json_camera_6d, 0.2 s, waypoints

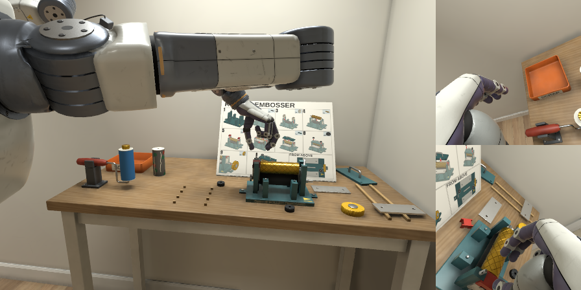R 126 1 767, 4 98 20, 100 -2 -10, 31, tips 15 23 124, 23 70 125, 6 70 125, -10 40 66, -21 39 60. L -376 -155 744, -1 97 24, 16 24 -96, 96, tips 15 12 123, 21 -106 124, 4 -106 125, -13 -107 122, -28 -104 102. Base. Camera 335, 1 -97 -24
{"right": {"position": [0.126, 0.001, 0.767], "rotation": [0.090, -0.206, 0.974, 0.995, -0.017, -0.095], "gripper": 0.031, "thumb": [0.015, 0.023, 0.124], "index": [0.023, 0.070, 0.125], "middle": [0.006, 0.070, 0.125], "ring": [-0.010, 0.040, 0.066], "little": [-0.021, 0.039, 0.060]}, "left": {"position": [-0.376, -0.155, 0.744], "rotation": [0.987, -0.032, 0.160, 0.163, 0.236, -0.958], "gripper": 0.096, "thumb": [0.015, 0.012, 0.123], "index": [0.021, -0.106, 0.124], "middle": [0.004, -0.106, 0.125], "ring": [-0.013, -0.107, 0.122], "little": [-0.028, -0.104, 0.102]}, "base": [0.000, 0.000, 0.000]}

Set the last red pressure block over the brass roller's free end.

{"right": {"position": [0.158, 0.001, 0.785], "rotation": [-0.069, -0.201, 0.977, 0.997, -0.042, 0.062], "gripper": 0.031, "thumb": [0.015, 0.024, 0.124], "index": [0.023, 0.070, 0.125], "middle": [0.006, 0.071, 0.125], "ring": [-0.010, 0.040, 0.066], "little": [-0.021, 0.039, 0.060]}, "left": {"position": [-0.376, -0.155, 0.744], "rotation": [0.987, -0.032, 0.160, 0.163, 0.236, -0.958], "gripper": 0.096, "thumb": [0.015, 0.012, 0.123], "index": [0.021, -0.106, 0.124], "middle": [0.004, -0.106, 0.125], "ring": [-0.013, -0.107, 0.122], "little": [-0.028, -0.104, 0.102]}, "base": [0.000, 0.000, 0.000]}
